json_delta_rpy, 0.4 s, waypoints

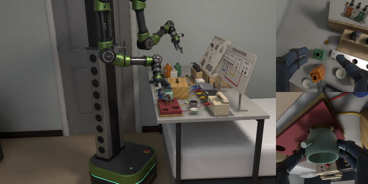R 418 -56 86, 49 0 -87, 2 100 1, 63, tips 0 -40 145, 12 39 146, -12 40 146. L 258 644 257, 17 43 -88, 68 -71 -22, 62, tips 0 40 145, 12 -39 147, -12 -39 147. Base. Camera 1064 -1633 654, -46 83 -31, 88 47 -4

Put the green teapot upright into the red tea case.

{"right": {"position": {"x": -0.7, "y": 1.5, "z": -29.3}, "grip": 0.38, "thumb": {"thumb_x": 0.0, "thumb_y": 22.6, "thumb_z": -4.8}, "index": {"index_x": 0.0, "index_y": -19.8, "index_z": -3.9}, "middle": {"middle_x": 0.0, "middle_y": -19.9, "middle_z": -3.0}}, "left": {"position": {"x": -0.1, "y": -0.1, "z": 0.0}, "thumb": {"thumb_x": 0.0, "thumb_y": -0.2, "thumb_z": -0.4}, "index": {"index_x": 0.0, "index_y": 0.1, "index_z": 0.6}, "middle": {"middle_x": 0.0, "middle_y": 0.1, "middle_z": 0.6}}, "base": {"forward": 0.0, "left": -0.1, "turn_left": 0.0}}
